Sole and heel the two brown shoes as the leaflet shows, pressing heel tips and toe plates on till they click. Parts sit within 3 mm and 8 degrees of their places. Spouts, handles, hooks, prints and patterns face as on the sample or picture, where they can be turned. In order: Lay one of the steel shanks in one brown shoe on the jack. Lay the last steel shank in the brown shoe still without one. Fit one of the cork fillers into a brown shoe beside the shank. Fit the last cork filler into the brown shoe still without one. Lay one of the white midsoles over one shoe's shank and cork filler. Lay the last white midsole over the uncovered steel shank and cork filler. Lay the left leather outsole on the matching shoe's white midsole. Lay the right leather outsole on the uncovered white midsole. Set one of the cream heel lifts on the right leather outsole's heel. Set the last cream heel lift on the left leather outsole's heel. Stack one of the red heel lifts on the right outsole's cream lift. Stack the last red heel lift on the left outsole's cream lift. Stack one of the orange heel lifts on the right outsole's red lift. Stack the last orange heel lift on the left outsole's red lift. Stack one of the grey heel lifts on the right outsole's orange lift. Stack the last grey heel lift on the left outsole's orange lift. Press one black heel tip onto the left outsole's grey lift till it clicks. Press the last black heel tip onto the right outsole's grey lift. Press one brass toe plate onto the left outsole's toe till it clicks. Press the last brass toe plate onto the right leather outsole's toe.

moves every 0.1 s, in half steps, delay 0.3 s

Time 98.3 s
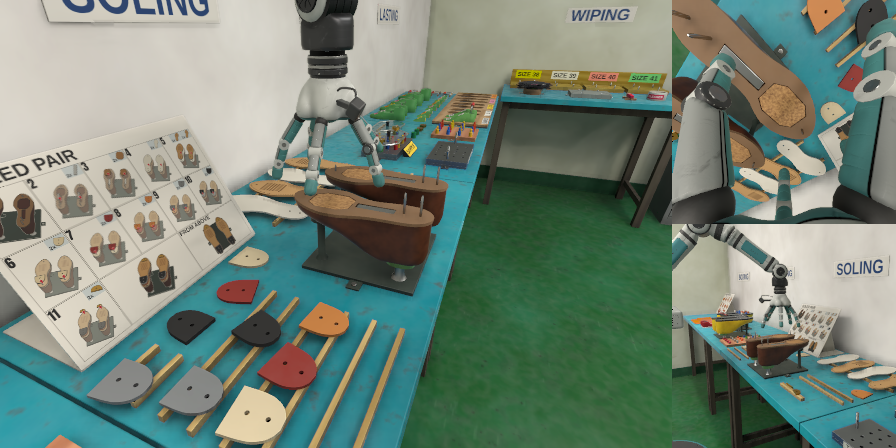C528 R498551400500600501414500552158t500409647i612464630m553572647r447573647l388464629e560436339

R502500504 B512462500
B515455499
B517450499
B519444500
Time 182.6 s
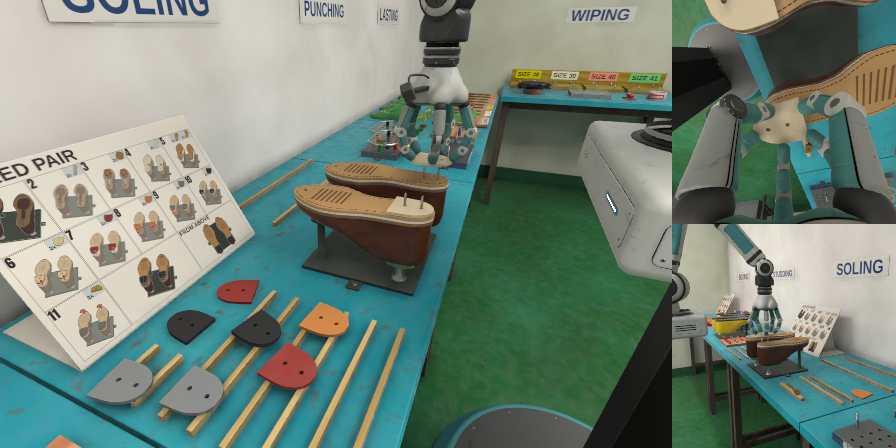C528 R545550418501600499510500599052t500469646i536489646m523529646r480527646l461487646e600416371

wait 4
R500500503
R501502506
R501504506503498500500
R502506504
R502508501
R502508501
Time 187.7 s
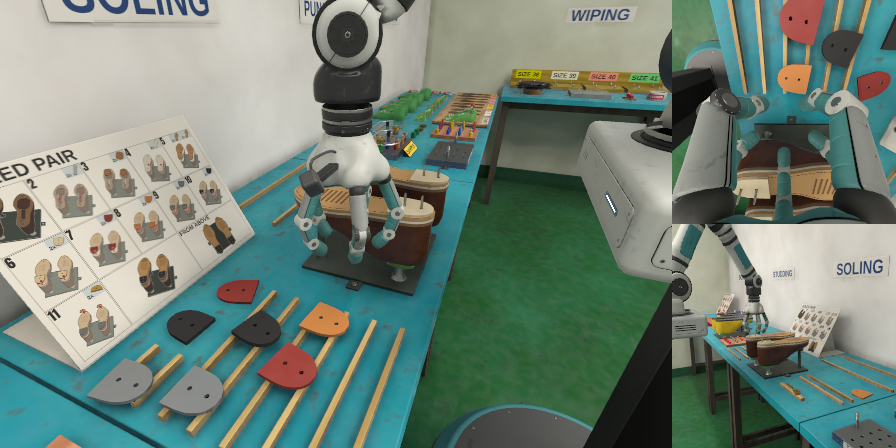C528 R503564360501600500478500598067t500459647i539487646m524534647r476534646l461487646e572424361

R453554432499490502500
R460544442498490503500
R473530462
R488516479499496502500
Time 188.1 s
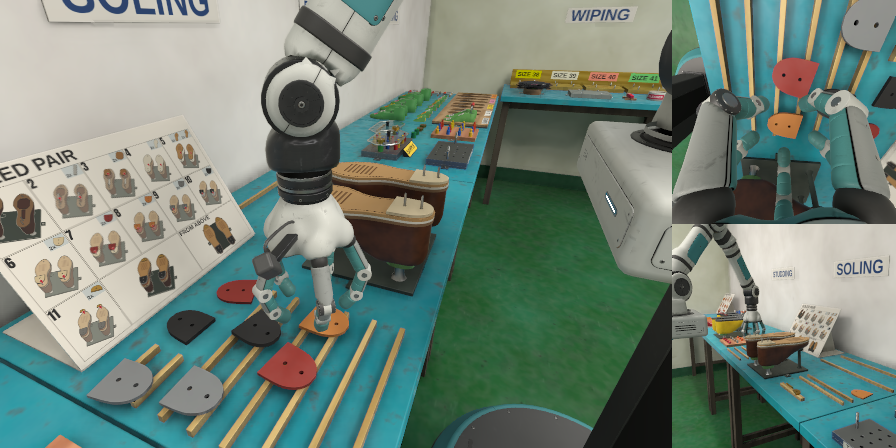C528 R491577343501600501469500595067t500459647i539487646m524534647r476534646l461487646e557434353

R496506492
hold
hold
hold
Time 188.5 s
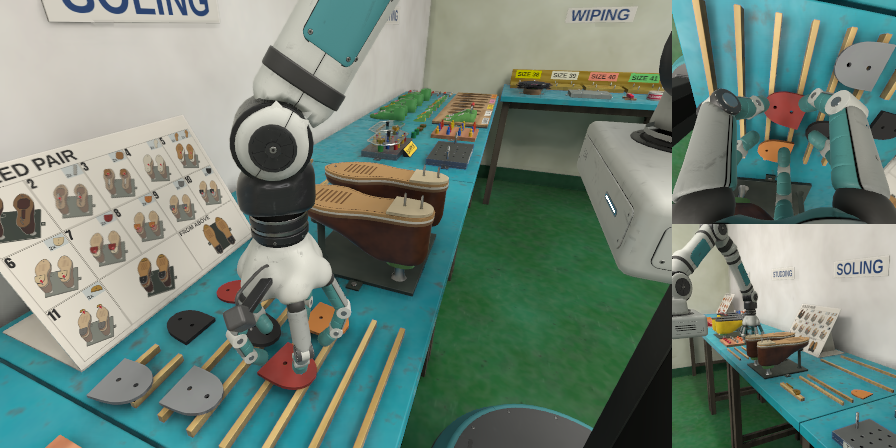C528 R486583335500600500465500594067t500459647i539487646m524534647r476534646l461487646e550441348

hold
R503506502
R502514501
R502526501
R501536498
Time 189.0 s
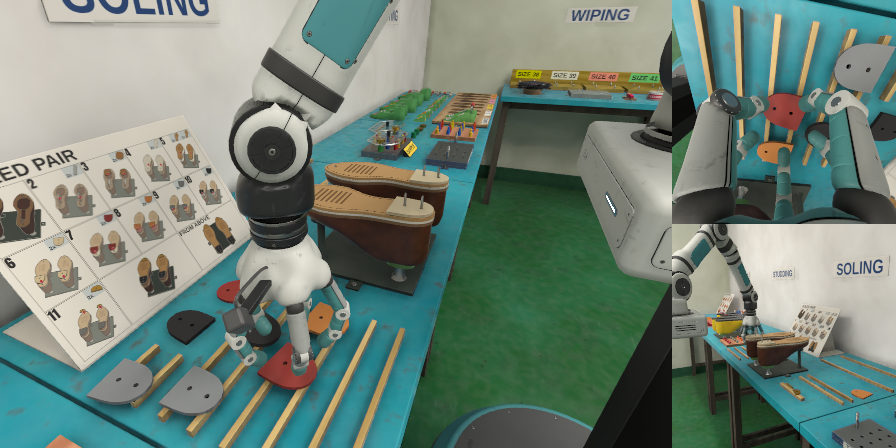C528 R485583335500600500465500594067t500459647i539487646m524534647r476534646l461487646e550442348

R501536498
R502526501
R502514501
R503506502
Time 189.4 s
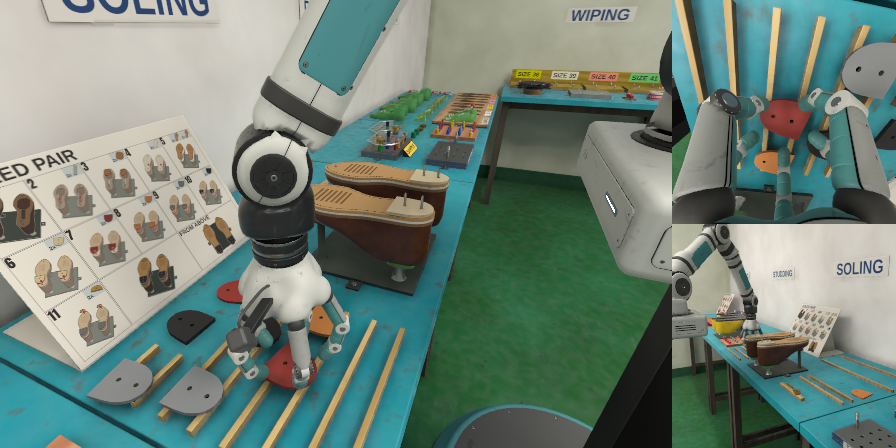C528 R485590335500600500465500594067t500459647i539487646m524534647r476534646l461487646e546445347

hold
hold
Rt500502500i499500500m499498500r501499500l501500500
Rt500505500i496501500m497496500r503496500l504501500
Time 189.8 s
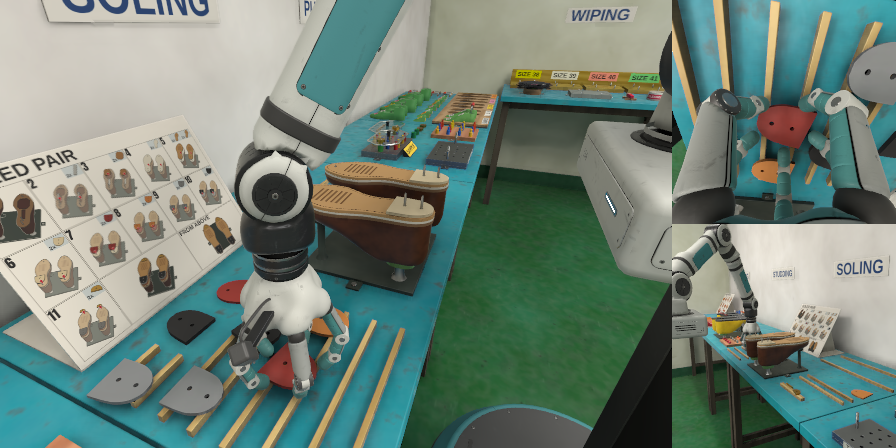C528 R485593335500600500465500594067t500459647i539487646m524534647r476534646l461487646e544447347

Rm497496500
Rt500505500i496502500m497496500r503496500l504501500
Rt500499500i496502500m500499500r503496500l504501500
Rt500499500i496502500l504501500
Rt500501500i499500500m499498500r500499500l501500500
Rt500506498i495501498m496494497r503496498l505502498
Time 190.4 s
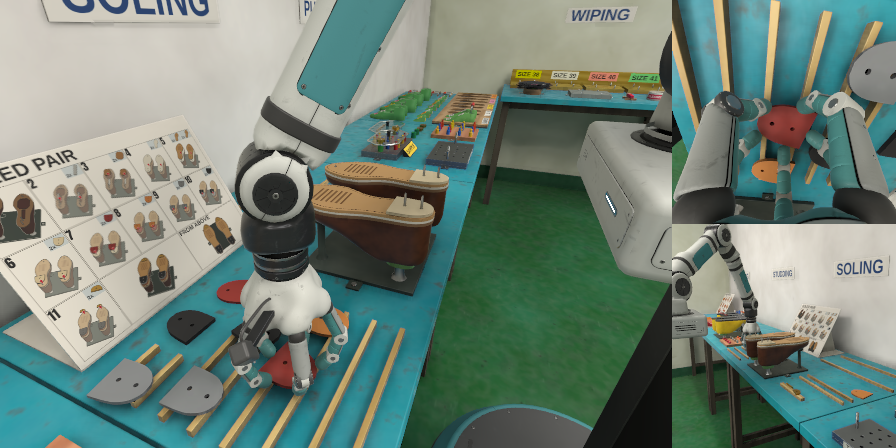C528 R485593335500600500465500594058t500463647i535488646m522531647r478530647l464488646e544447347

Rt500507498i494502498m495493497r504495498l506502498
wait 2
R503500500
hold
R503498500
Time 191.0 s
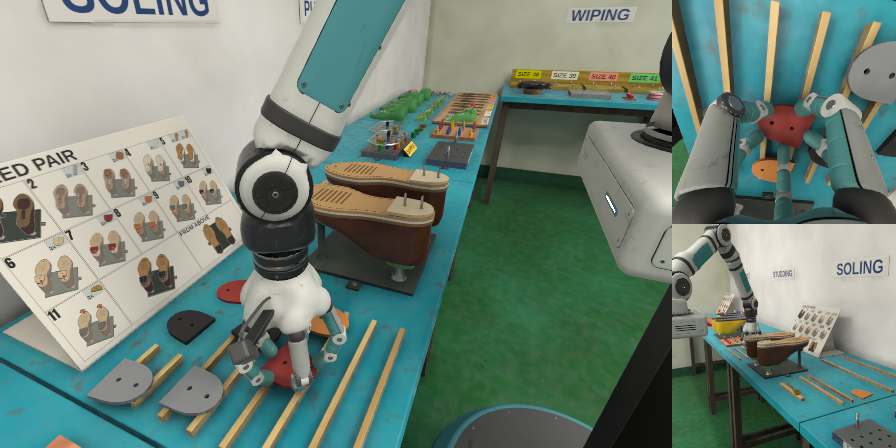C528 R485592335500600500465500594051t500468645i533489646m520528645r480527646l467489646e544447347

hold
R502496501
R502494501
R502490501
R503486502
R503486502
R502486501
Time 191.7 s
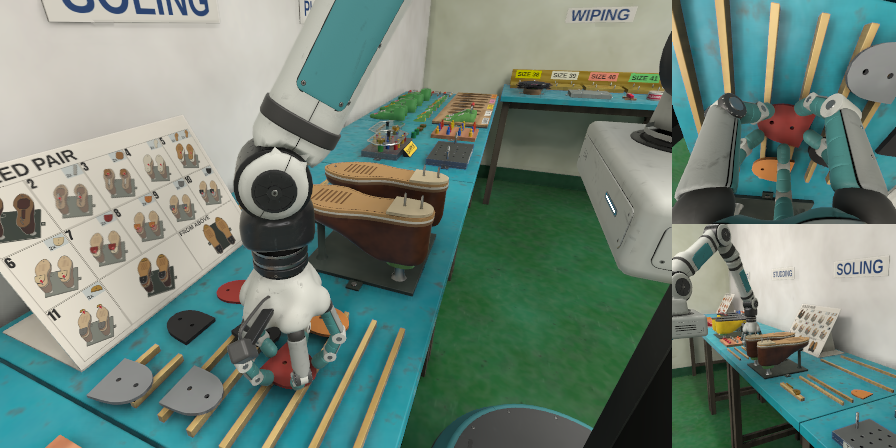C528 R485592335500600500465500594051t500468645i533489646m520527645r480527646l467489646e545447347

hold
hold
hold
R505494503
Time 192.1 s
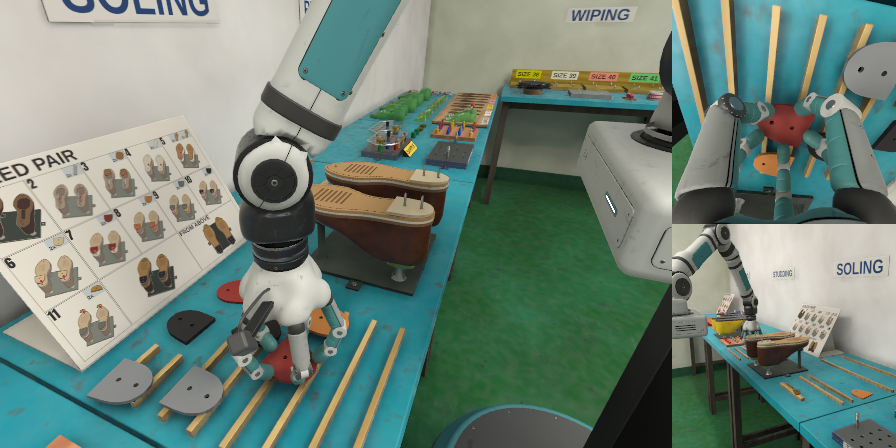C528 R485590335500600500465500594051t500468645i533489646m520527645r480527646l467489646e546446347

R510486510
R521476519500498500500
R531466529
R539450542500496500500
R548438553500494500500
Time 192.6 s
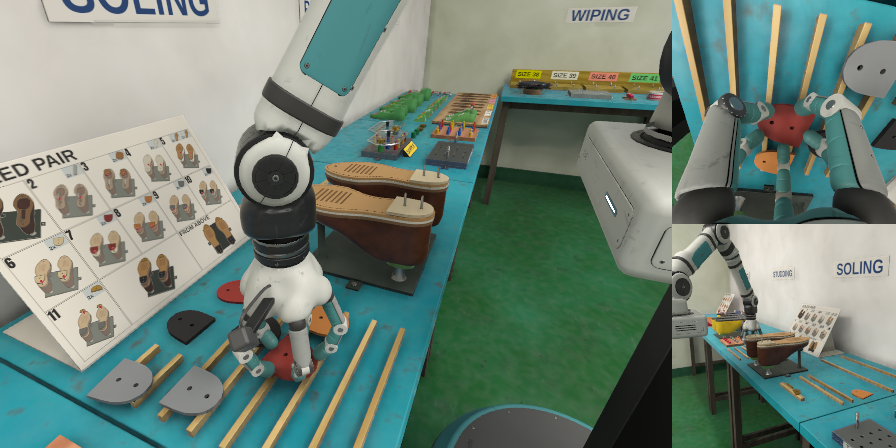C528 R486589335500600500465500594051t500468645i533489646m520527645r480527646l467489646e547444348

R557430562500494500500
R563426567500494500500
R565424568500494500500
R565424568501494498500
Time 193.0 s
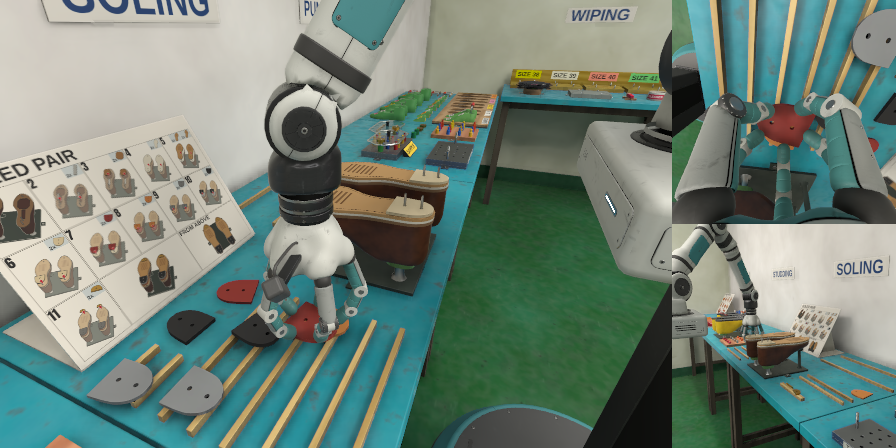C528 R494579344500600500462500592051t500468645i533489646m520527645r480527646l467489646e556435353

R564424569501494498500
R564428569501494498500
R564436569501494498500
R564448569501494498500
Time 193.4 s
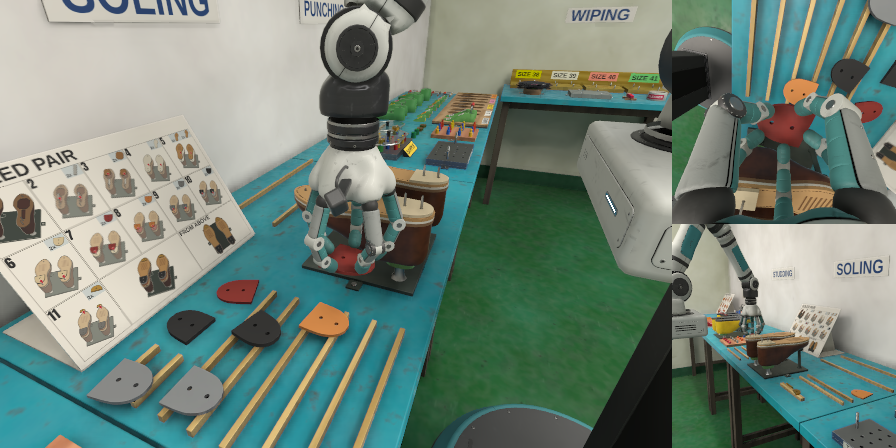C528 R507563359499600499458500591051t500468645i533489646m520527645r480527646l467489646e574423360

R560468564501494498500
R554484558501494498500
R544498548501494498500
R534506539
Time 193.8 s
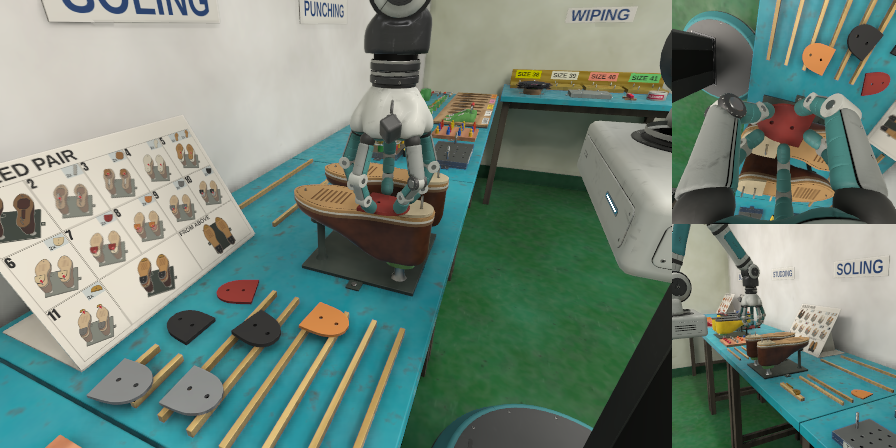C528 R520550373499600499454500589050t500468645i533489646m520527645r480527646l467489646e593417363

R521508525
R512506514
R505504506
hold
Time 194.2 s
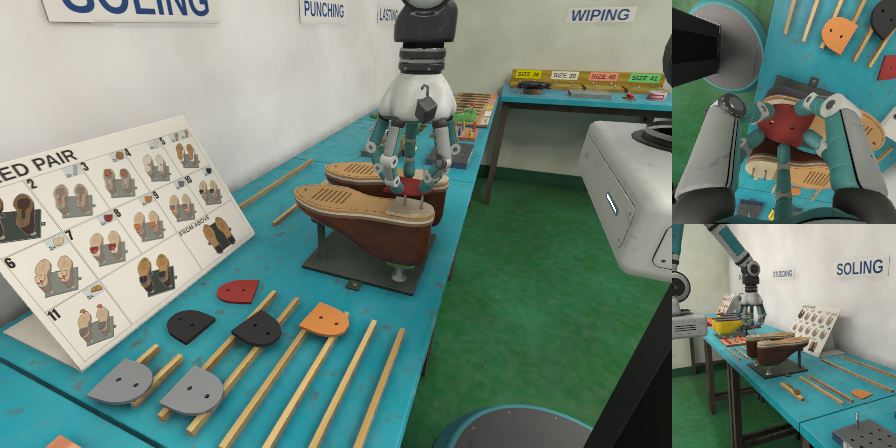C528 R530549383500600499451500587050t500468645i533489646m520527645r480527646l467489646e600416363

hold
hold
hold
R502502501500498500500
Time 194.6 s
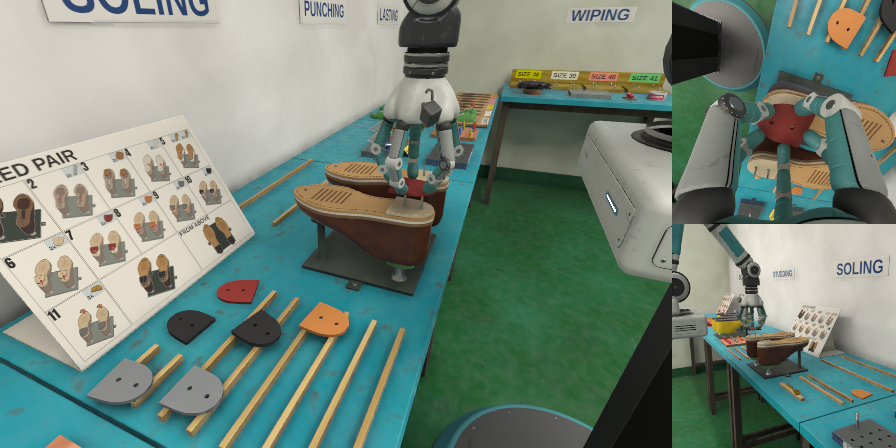C528 R531550385500600500451500587050t500468645i533489646m520527645r480527646l467489646e600416364

R502506501
R502510501
R502514501
R502518501
R502520501
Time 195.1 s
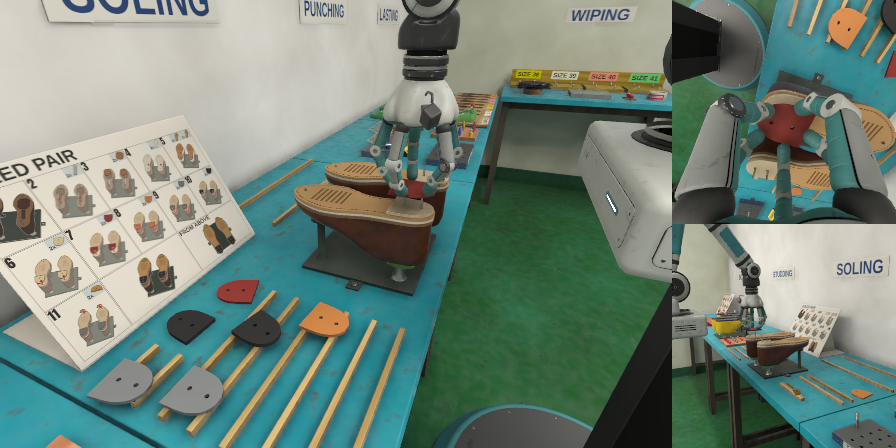C528 R531551385500600500450500587050t500468645i533489646m520527645r480527646l467489646e599416364

R502522501
R503520502
R502514501
R503506500
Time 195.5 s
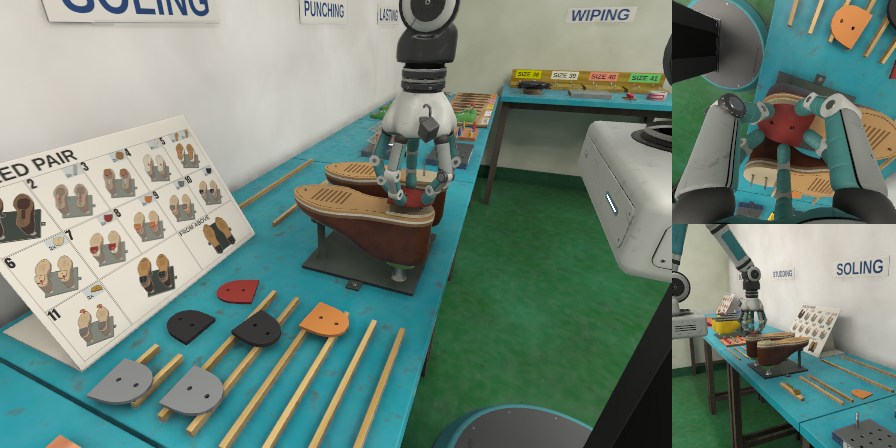C528 R531555385500600500450500587050t500468645i533489646m520527645r480527646l467489646e596416365

hold
hold
R502500501
hold
